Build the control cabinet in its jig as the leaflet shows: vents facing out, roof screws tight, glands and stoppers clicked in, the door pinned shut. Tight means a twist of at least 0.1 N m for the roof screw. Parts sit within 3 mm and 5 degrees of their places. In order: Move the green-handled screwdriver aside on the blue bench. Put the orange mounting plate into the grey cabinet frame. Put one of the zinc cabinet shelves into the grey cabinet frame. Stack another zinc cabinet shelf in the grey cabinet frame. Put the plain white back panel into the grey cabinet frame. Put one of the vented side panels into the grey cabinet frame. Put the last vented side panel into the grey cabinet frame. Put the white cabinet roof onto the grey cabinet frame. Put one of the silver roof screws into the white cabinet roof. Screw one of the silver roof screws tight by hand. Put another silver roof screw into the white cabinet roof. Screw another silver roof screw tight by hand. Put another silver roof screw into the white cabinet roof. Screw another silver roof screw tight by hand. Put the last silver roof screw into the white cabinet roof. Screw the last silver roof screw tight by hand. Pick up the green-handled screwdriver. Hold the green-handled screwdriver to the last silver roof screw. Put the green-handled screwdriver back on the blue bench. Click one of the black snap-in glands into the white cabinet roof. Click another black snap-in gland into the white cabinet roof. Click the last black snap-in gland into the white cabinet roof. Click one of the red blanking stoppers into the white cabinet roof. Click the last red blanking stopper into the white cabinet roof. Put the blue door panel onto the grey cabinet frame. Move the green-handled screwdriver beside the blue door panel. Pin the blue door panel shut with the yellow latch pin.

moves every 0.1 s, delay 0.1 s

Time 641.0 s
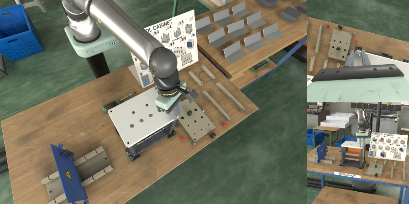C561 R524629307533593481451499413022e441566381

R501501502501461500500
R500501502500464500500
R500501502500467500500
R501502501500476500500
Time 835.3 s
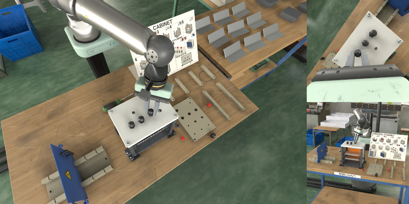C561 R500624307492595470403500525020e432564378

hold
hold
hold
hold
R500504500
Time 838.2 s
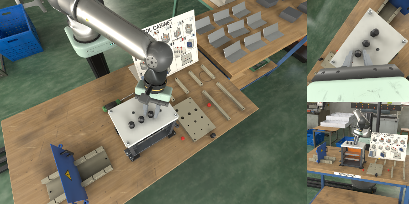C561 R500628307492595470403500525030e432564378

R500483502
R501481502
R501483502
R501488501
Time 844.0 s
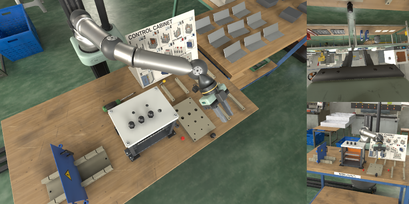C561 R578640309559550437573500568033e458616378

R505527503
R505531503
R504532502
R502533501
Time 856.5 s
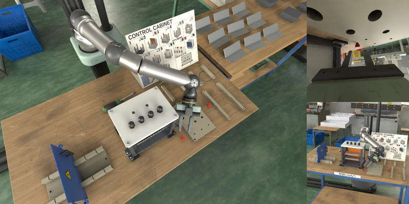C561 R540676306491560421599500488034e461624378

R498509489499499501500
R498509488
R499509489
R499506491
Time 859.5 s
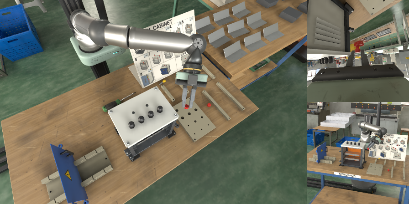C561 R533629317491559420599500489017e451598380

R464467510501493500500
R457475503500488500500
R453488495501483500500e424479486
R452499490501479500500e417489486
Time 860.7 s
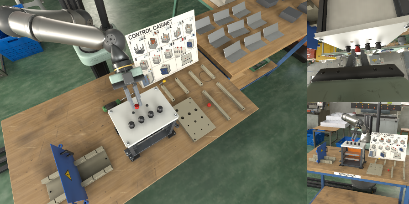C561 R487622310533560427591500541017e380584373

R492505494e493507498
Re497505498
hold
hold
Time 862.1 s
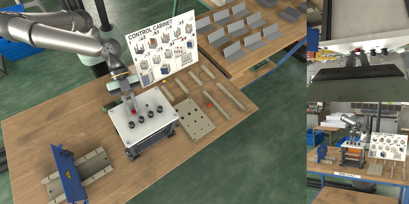C561 R484628308533559427591500542017e377588372

R500504499501500500500
hold
hold
R500503499
R500502499
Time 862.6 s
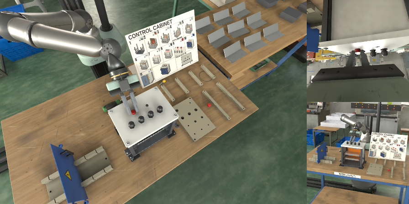C561 R484628308534559427591500542017e376588372

R500500499
hold
R500499499
hold
hold
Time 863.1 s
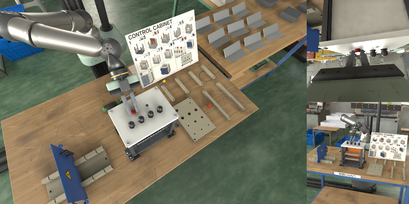C561 R484628308533560427591500542017e376588372

R500499500500500500515
R500499500500500499511
hold
hold
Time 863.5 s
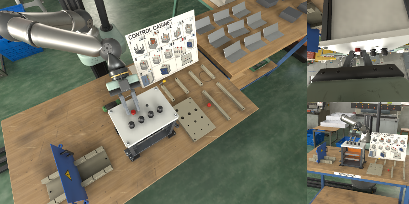C561 R484628308534560427591500542028e376588372

hold
hold
R499493503
R499486507500500501500
R506484514500498501500
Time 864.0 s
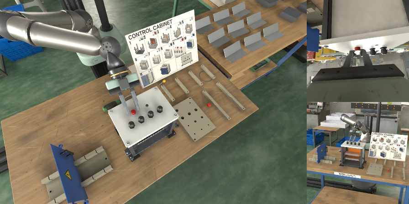C561 R484626309534560427591500542028e376587372

R517486519501496502500e510493502
R531490524503493503500e520496497
R541494527503491503504e529497495
R544497528503490503500e532498496
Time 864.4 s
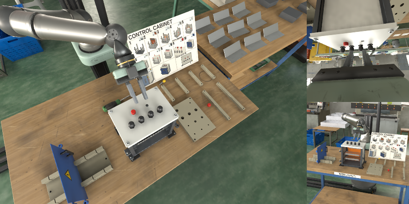C561 R496620320538563433586502551032e384583373

R545498529503490504497e534500496
R546500528503490503500e536503495
R547504526503489503500e536506495
R546509523502489502500e537508496
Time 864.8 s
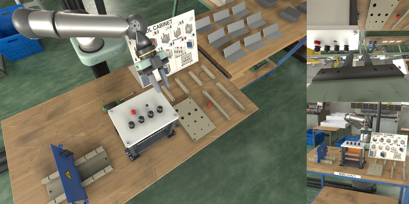C561 R517620332545568443577503564029e400584370

R547512521502489502500e537512496
R547515519502489502500e538516496
R547517517502489501500e537518496
R547520516501489500500e537519498
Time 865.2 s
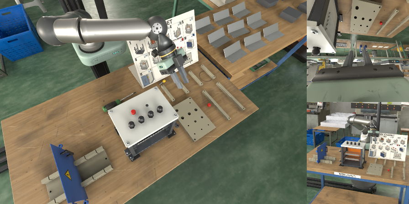C561 R538627340552572453565503576029e417591368

R546521515501489500504e537521500
R546521515501489501500e537523502
R545522514501489501497
R541526513501489500500
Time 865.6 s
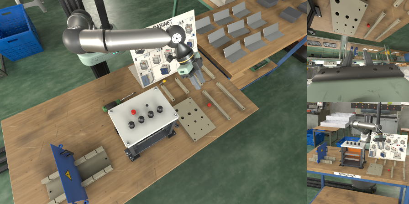C561 R559636346558573464551503586033e434601369

R536531510501490500500
R528535506501491500507
R520538504501492499500
R512539501501493499500
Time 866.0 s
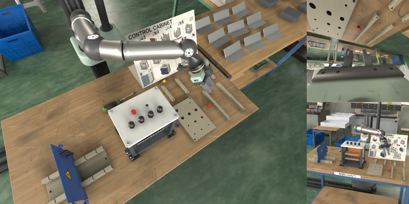C561 R571652349562574473538501592030e445612370

R508540499500494499500e504529495
R505540498500495499500e502528495
R503538497500496499500
R502529498500497499500
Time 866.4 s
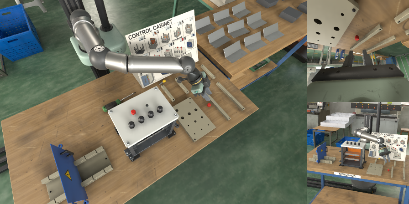C561 R574667349564573478531500595030e446621369

R501520499500498500500
R500510499500499500500
hold
hold
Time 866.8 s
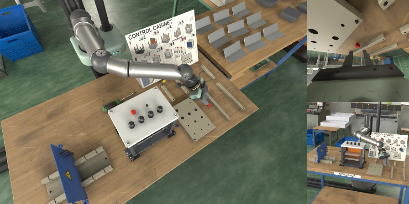C561 R575675348565573480529500596030e446626368

hold
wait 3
R504503499
R507507498
R510511498
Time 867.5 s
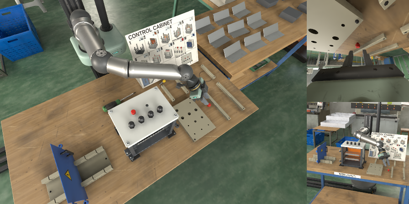C561 R575675348565573480529500596030e447627369

R510511497
R509511497501500500500
R508509498
R506507499
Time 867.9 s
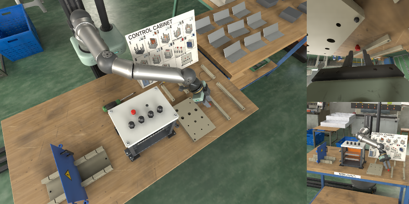C561 R580680347565573481529499596030e453631372

R505505499
R503503499
hold
hold
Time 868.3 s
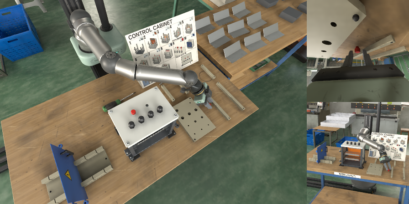C561 R581682346565573481529499596030e454632373

R500500500500500500471
hold
hold
hold
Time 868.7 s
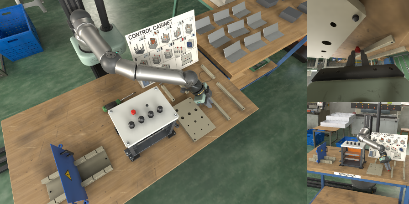C561 R581682346565573481529499596017e454632373

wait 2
R499493500
R498486501
R496479502
R496473503
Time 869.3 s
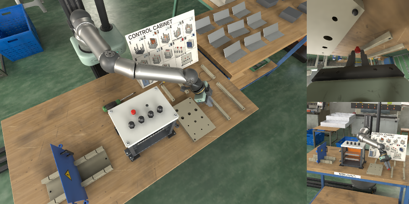C561 R581678347565573481529499596017e454630373

R494463504
R493456505e492477498
R491452504e492478498
R490451504
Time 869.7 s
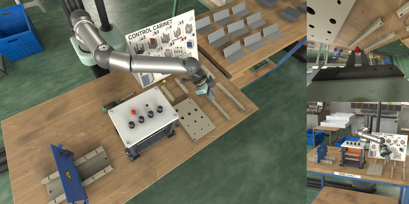C561 R578661348565573481529499596017e450622371

R484451502500502501500
R477454499500505501500
R469460494500507501500
R463466490500509501500
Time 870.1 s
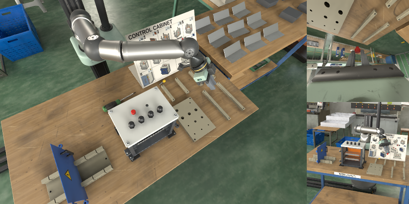C561 R570640349564574477534500594017e444609371

R459471487501510501500e466476494
R456475485501511501500e464480494
R454478484501512501500e464479496
R454479484500512501500e464478499
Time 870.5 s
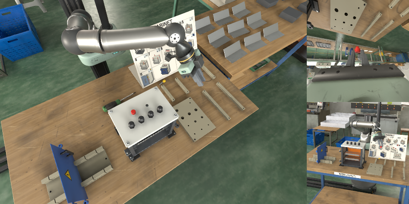C561 R548626342558574467551499586017e425596368

R454481483500512501500e465480501
R453484480500512501500e465483502
R452489478500512500500e464486502
R453493477500513500500e464489502
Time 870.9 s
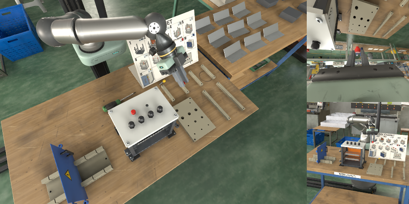C561 R527619334550574456566500575017e408588369

R454497475499513500500e465491503
R456500475499512499500e467493503
R463502478499509499500e472497502
R471505482500505500500
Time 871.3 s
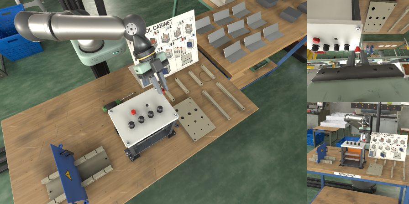C561 R509618325543573448577500564017e397585370

R478509484500503500500
R481510485
R485510488
R489509491
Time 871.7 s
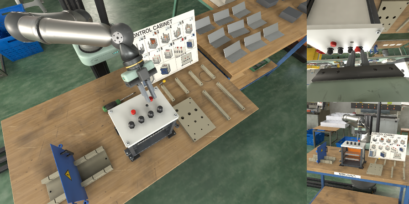C561 R500622318541573446579500561017e388586370

R494505495
hold
R500500500
hold
hold
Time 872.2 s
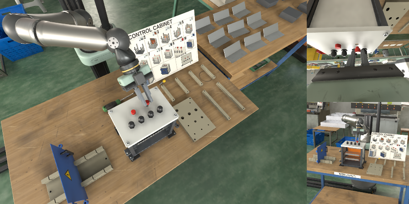C561 R497624316541573446579500561017e385588370

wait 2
R500504500
R499508499500501500500
R499510499
R500508500
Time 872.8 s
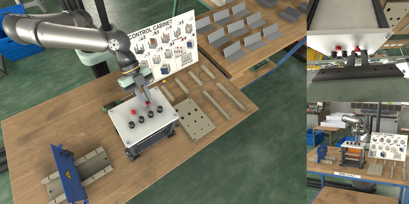C561 R497627316541573446580500560017e385588369

R500507500
R500506500
R500504500e499506497
Re499505498
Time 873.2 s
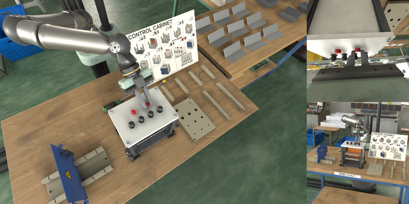C561 R497628316541573445580500560017e385589369

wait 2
R500503500
R500501500
R500500500
R500499500
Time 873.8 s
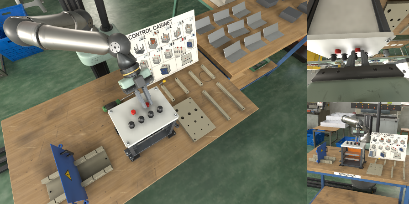C561 R497628316541573446580500560017e385590369

hold
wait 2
R500499500500500500515
R500499500500500500511
hold
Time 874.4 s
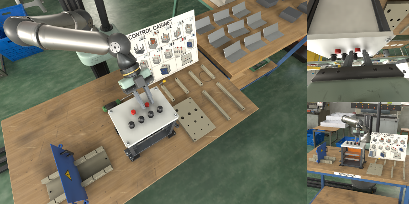C561 R497628316541573446580500560032e385590369

hold
hold
hold
R498493502
R496486504
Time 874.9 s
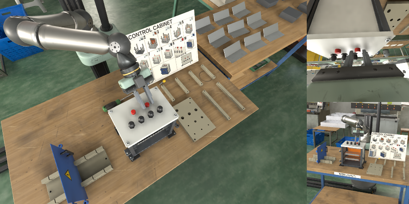C561 R497627316541573446580500560028e385589369

R496484505
R497486504
R498491502
hold
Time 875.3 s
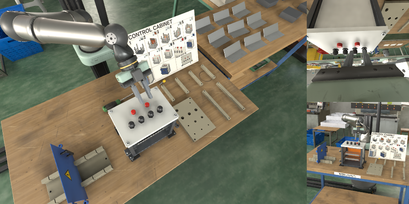C561 R496621318541573446580500560028e384586371

hold
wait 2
R500496500e499497499
R500488500e499489499
R500480500e499481500
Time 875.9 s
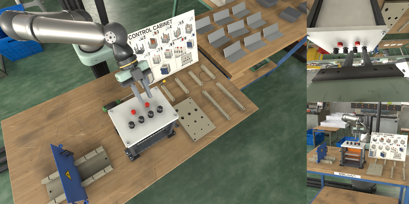C561 R496619318541573446580500560028e384584371

R500475500e499478501
R500475500e500478501
R500478500e499479501
R500480500e499480500
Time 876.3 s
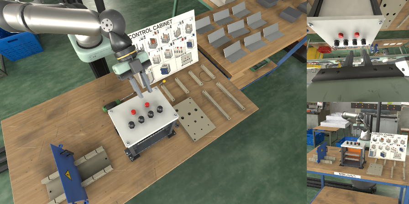C561 R495610318541573446580500560028e384577371

R500482500e499481499
R500487500e499483499
hold
R500499500
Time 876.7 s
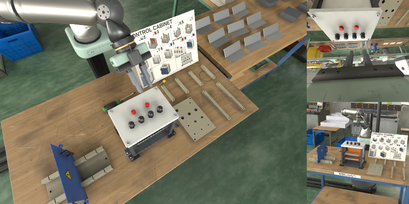C561 R496602318541573446580500560028e384568371

hold
hold
hold
B500498500
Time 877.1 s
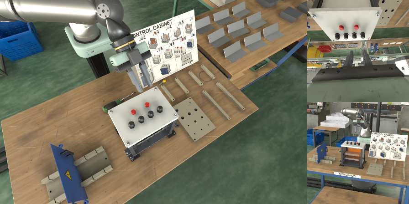C561 R496602318541573446580500560028e384568371

R500500500 B500490500
B500476500
B500461500
B501451501
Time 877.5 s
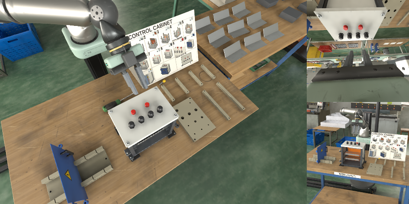C561 R490602315541573446580500560028e380568368

B501445501
B500445501
B500451500
B501462500
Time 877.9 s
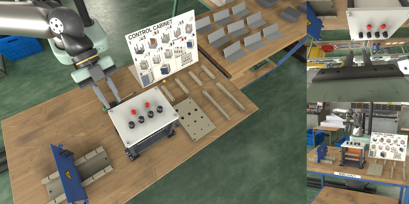C561 R467602301541573446580500560028e356568353

B501475500
B500490500
hold
hold
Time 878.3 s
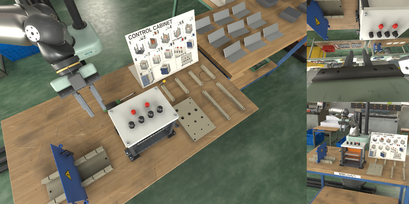C561 R462602297541573446580500560028e350568349

hold
hold
hold
hold
R501500499
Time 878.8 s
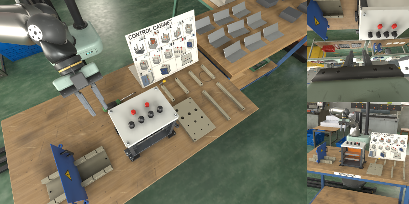C561 R462602297541573446580500560028e351568350

R504501498500500498500
R508502496499501496500e502499500
R511503493499501494500e504497501
R515503492499501493500e506497501
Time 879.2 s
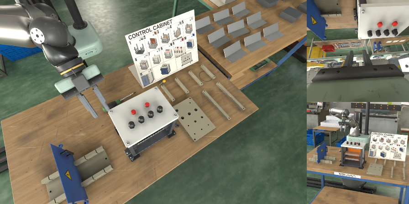C561 R465603296544571445580497560028e351568349

R518504490499501491500e507498500
R521504489499501489500e508498500
R522504489499500487500e509497501
R524504489499499486500e510497501
